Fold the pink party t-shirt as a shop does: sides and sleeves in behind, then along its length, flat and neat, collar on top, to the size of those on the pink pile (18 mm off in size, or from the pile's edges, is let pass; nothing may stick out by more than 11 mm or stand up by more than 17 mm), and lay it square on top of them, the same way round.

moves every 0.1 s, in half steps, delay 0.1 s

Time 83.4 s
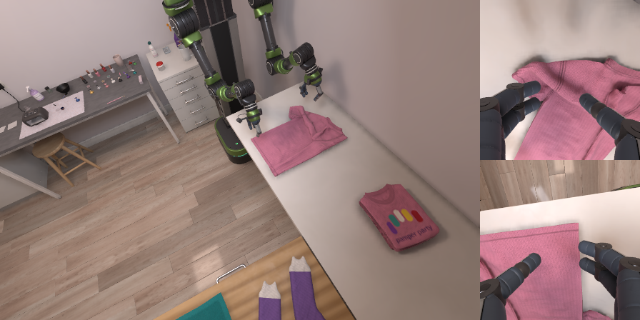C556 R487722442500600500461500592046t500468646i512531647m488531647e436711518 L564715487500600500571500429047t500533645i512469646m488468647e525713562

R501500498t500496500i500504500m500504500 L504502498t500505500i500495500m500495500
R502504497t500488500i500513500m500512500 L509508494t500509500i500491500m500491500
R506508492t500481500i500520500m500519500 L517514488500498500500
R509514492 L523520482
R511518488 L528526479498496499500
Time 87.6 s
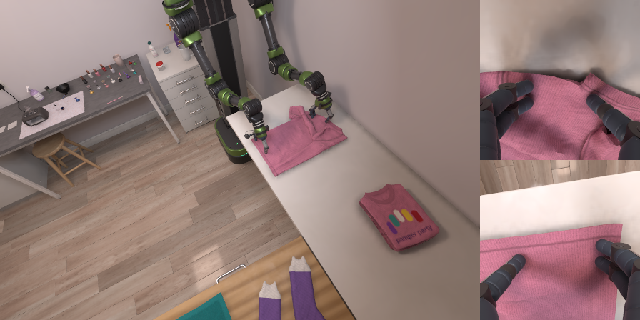C556 R493746436500600500461500592085t500448646i512551647m488551647e436712519 L579746474500600500575500434065t500541645i512460646m488460647e529711561

Rt500499500
L499500502
R499500502 L499502502
hold
L502500501
R499502502 L506500502
L508502503498502499500
L510502503
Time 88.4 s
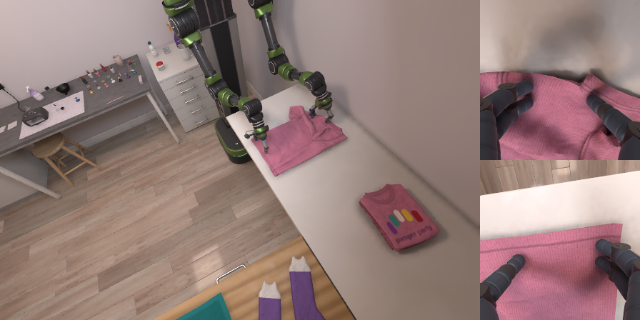C556 R493746436500600500461500592086t500448646i512551647m488551647e436712519 L580746474500600500575500434065t500541645i512460646m488460647e529711561

L510500503500504500500i500500501
Ri500500499 L513502502500504500500
R500500500 L513502502500504500500
L516502502498504499500m500501500
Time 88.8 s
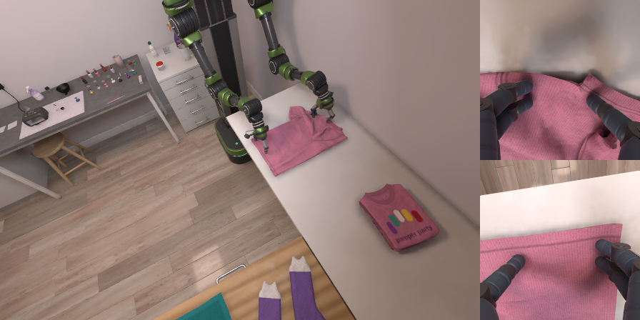C556 R493746436500600500461500592086t500448646i512551647m488551647e436712519 L582746474499600500574500433065t500541645i512459647m488459647e530711561

L516500502498504499500
R499502502i500500501 L518500503498504499500
L518502503498506499500
L518500503i500502500
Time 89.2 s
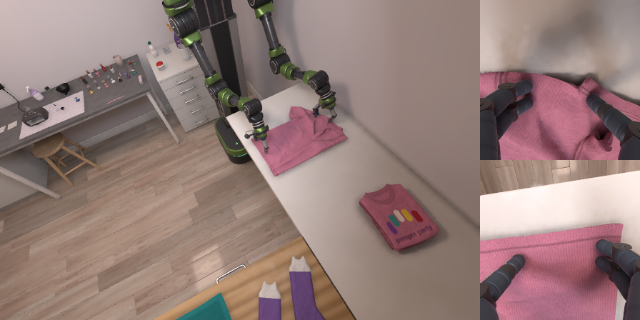C556 R493747436500600500461500592086t500448646i512551646m488551647e436711519 L584746474500600500573500431065t500541645i512459647m488459646e531710560

R499500502t500500499 L516500502500504500500
L516502502500504500500
L515502504500504500500
R499502502 L515500504500504497500
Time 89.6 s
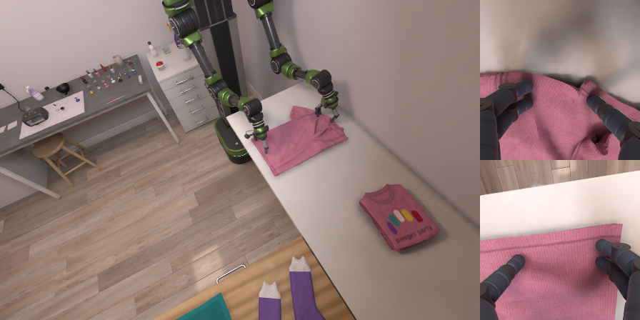C556 R493746436500600500461500592086t500448645i512551647m488551647e436711519 L587746474499600500571500430065t500541645i512460647m488459646e533710560

Rt500500501 L513500502498504499500
L512500501498504499500
R499500502 L510502503
L509500502
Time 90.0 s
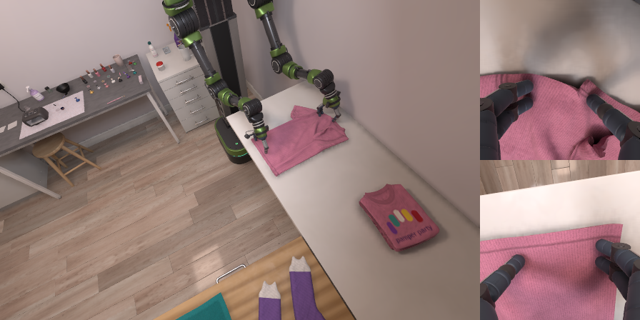C556 R493747436500600501461499592086t500448645i512551647m488551647e436711519 L590746475499600500569500428065t500541645i512460647m488460646e534709560

L506500502498502499500
R499502502
Lm500501501
hold
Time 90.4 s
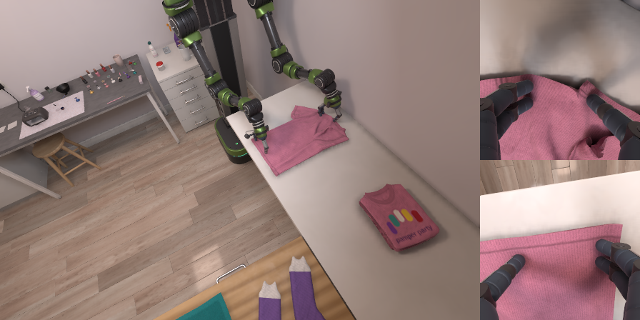C556 R493746436500600500461500592086t500448646i512551647m488551647e436712519 L591746475500600500569500427065t500541645i512460647m488460646e535709560

hold
L499492502m500501500
L500482500501500498500
L498466496501498498500
L496450492i500499500
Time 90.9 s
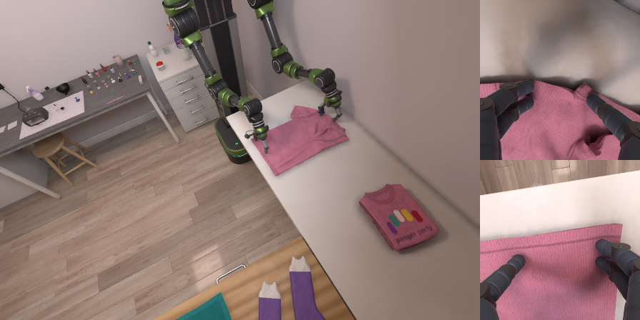C556 R493746436500600500461499592086t500448646i512551647m488551647e436712519 L591745475500600500569500427064t500541645i512461647m488460647e535709560

L495440486m500499500
L497436480500498500500
L500438470500496500500
Rm500499499 L499442462
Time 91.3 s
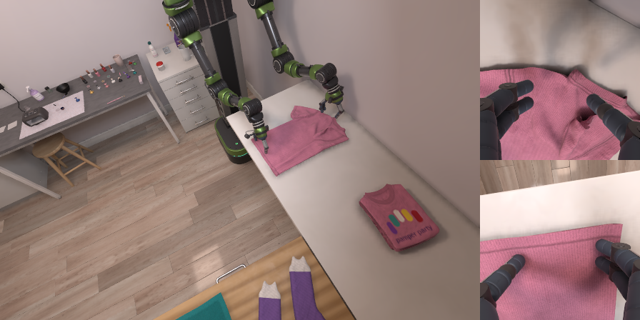C556 R493746436500600500461500592086t500448646i512551647m488551647e436712519 L591735472500600500570500428065t500541645i512460647m488460647e536707556

Rt500501499 L500448453
L503454450500498500500
L507462448
Rm500501501 L507470450
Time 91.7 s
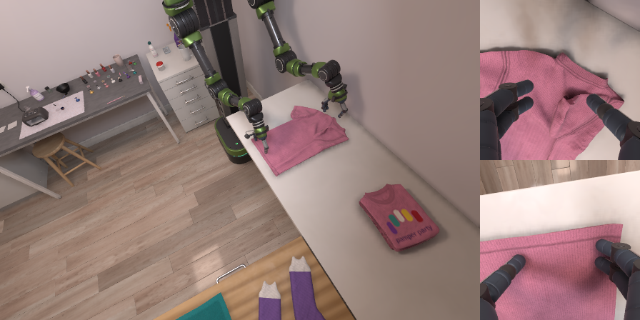C556 R493747436500600500461499592085t500449645i512551647m488550646e436712519 L591727464500600500571500429065t500541645i512460647m488460647e539700549

L505480456
Rt500499501 L504486468
L502492481
Ri500500499
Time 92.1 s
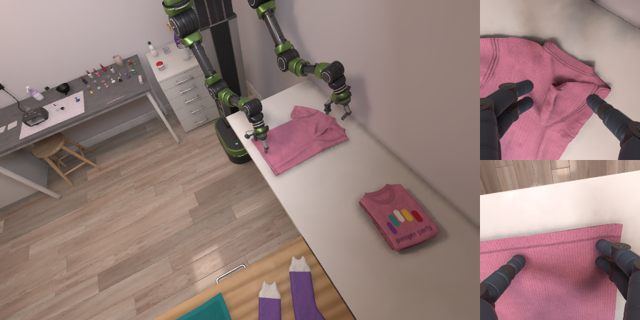C556 R493747436500600501461499592086t500448645i512551647m488551647e436711519 L593723457500600500571500429065t500541645i512460647m488460647e541694542

hold
hold
L494504498t500496501i500504500m500504500
Ri500500501 L488510496t500495501i500505500m500510500
L480518493t500495500i500505500m500505500
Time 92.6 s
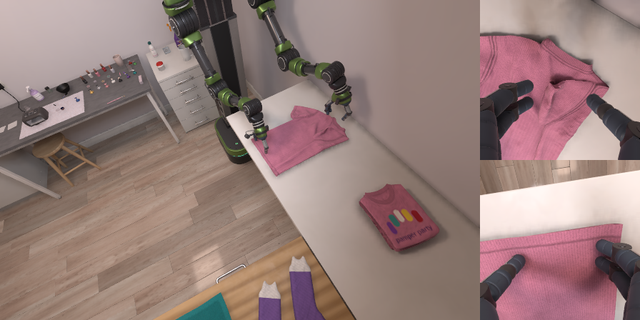C556 R493747436500600500461500592086t500448646i512551646m488551647e436712519 L593723456500600500571500429065t500541645i512460647m488460647e541693541

L477524490t500495500i500505500m500505500
L473530490t500495500i500505500m500504500
L471536488t500497499i500503499m500503499
L471540488t500487497i500510498m500511498
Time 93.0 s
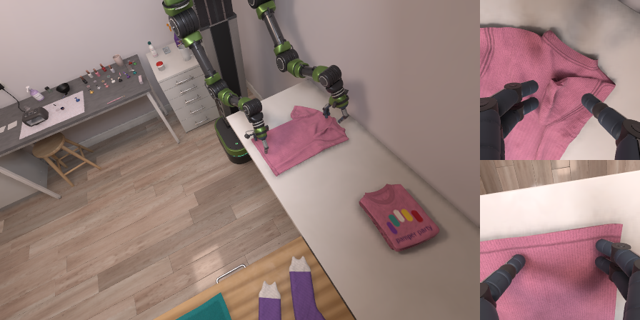C556 R493746436500600500461500592086t500448646i512551647m488551647e436712519 L589727454500600500571500429051t500535646i512466647m488467647e539694541

L473542490t500495499i500504499m500504499
L476544489t500489498i500509499m500509499
L476544492t500505502i500497501m500496501
L482544494
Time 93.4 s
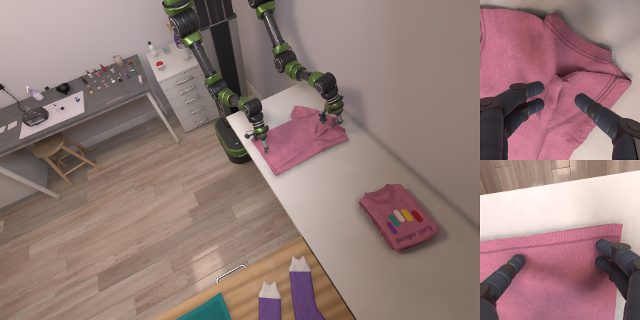C556 R493746436500600500461500592086t500448646i512551647m488551647e436712519 L585735452500600500571500430035t500526644i512473645m488474646e536696542

L484540495
L490532497t500503500
L491524498
hold
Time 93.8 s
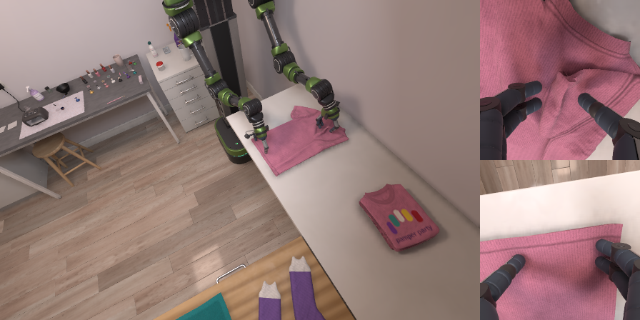C556 R493746436500600500461500592086t500448646i512551647m488551647e436712519 L582742451500600500571500429044t500531646i512470646m488470647e535697542

hold
hold
hold
Lt500495500i500505500m500505500
hold
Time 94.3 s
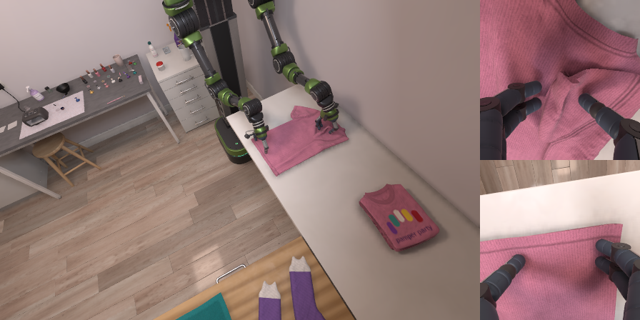C556 R493746436500600500461500592086t500448646i512551647m488551647e436712519 L581744451500600500571500429044t500531645i512470646m488470647e534697542

Lm500505500
Rt500500499 Lt500495500i500505500m500505500
Lt500495500i500505500m500505500
Lm500505500
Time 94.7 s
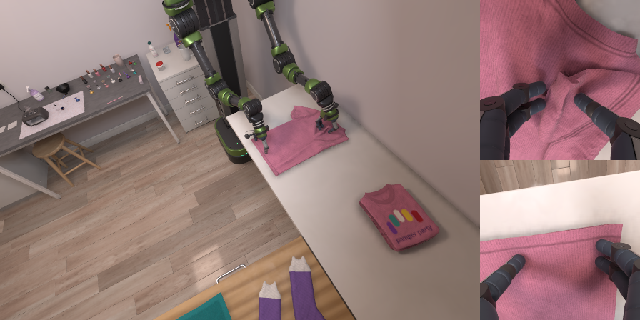C556 R493746436500600500461500592086t500448645i512551647m488551647e436712519 L581744451500600500571500429032t500525645i512476646m488476647e534697542

Lt500495500i500505500m500505500
Rt500500501 Lt500495500i500504500m500505500
Li500504500m500505500
Lt500495500i500505500m500505500
